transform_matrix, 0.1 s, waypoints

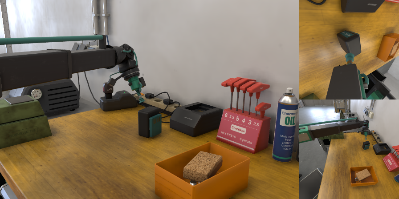R 847 -395 121, -24 -39 -89, -46 -76 46, 40. Camera -246 -548 444, 96 11 -27, 11 -99 -1
matrix: 0.852 -0.465 -0.242 0.847 -0.524 -0.755 -0.394 -0.395 0.000 0.462 -0.887 0.121; gripper: 0.040

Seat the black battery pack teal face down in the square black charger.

matrix: 0.851 -0.391 -0.350 0.855 -0.525 -0.637 -0.565 -0.382 -0.002 0.664 -0.747 0.111
